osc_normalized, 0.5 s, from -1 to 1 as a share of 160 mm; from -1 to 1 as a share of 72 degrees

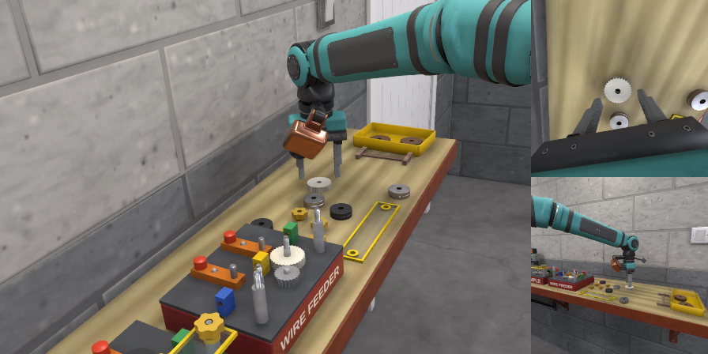R 516 -361 920, 0 0 -100, -91 -40 0, 62. Camera 177 509 1350, 43 -80 -42, -90 -43 -9

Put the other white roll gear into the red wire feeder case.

[0.011, 0.004, -0.143, 0.000, 0.000, 0.000, -0.13]
